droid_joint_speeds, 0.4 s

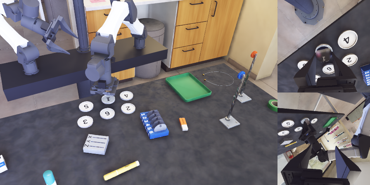R joints 28 -61 149 28 68 32, 212 -124 225, 56 72 -40, -42 67 61, 75. L joints 47 52 61 64 91 12, 361 -32 34, 6 -3 -100, 57 82 1, 50. Camera 1120 -321 661, -68 40 -61, 49 87 3

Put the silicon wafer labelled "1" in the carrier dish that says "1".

[0.00, 0.00, 0.00, 0.00, 0.00, 0.00, 0.00, 0.00, -0.08, 0.17, -0.14, -0.01, 0.00, 0.34]
